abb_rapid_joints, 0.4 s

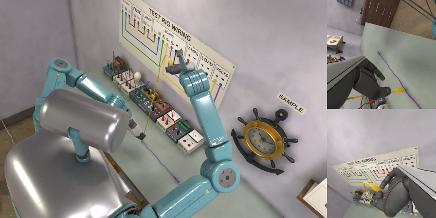R joints 108 12 -51 89 74 -77 105, 489 101 554, -10 87 -49, 98 1 -18, 1, tips 18 34 106, 19 56 108, 7 45 64. L joints 91 64 -106 127 63 -33 -27, 437 173 104, 47 5 -88, 0 100 5, 12, tips 15 -28 124, 15 -66 125, 6 -44 74. Torso joints 296. Base. Camera -79 -393 1136, 52 44 -73, 75 -65 13
T_ROB_R: MoveAbsJ [108.2,11.7,-50.6,89.0,74.5,-77.0,104.7], vmax, fine, tool0;
T_ROB_R: g_MoveTo 1.2;
T_ROB_R: Set_thumb [18.0,34.3,106.1];
T_ROB_R: Set_index [19.0,56.0,108.2];
T_ROB_R: Set_middle [6.6,45.0,64.1];
T_ROB_L: MoveAbsJ [91.4,63.8,-106.0,127.0,62.7,-33.0,-27.1], vmax, fine, tool0;
T_ROB_L: g_MoveTo 11.6;
T_ROB_L: Set_thumb [15.4,-28.2,124.3];
T_ROB_L: Set_index [15.4,-65.6,125.5];
T_ROB_L: Set_middle [6.4,-44.0,73.8];
Set_torso [296.4];
Set_base [0.0,0.0,0.0];

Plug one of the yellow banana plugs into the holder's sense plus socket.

T_ROB_R: MoveAbsJ [108.1,11.7,-50.6,89.1,74.5,-77.0,104.7], vmax, fine, tool0;
T_ROB_R: g_MoveTo 0.5;
T_ROB_R: Set_thumb [18.3,37.5,104.7];
T_ROB_R: Set_index [18.8,52.9,105.6];
T_ROB_R: Set_middle [6.6,45.0,64.0];
T_ROB_L: MoveAbsJ [88.9,58.3,-109.2,116.0,68.5,-28.9,-34.5], vmax, fine, tool0;
T_ROB_L: g_MoveTo 12.9;
T_ROB_L: Set_thumb [15.0,-27.2,124.5];
T_ROB_L: Set_index [15.1,-66.4,125.6];
T_ROB_L: Set_middle [6.4,-44.1,73.1];
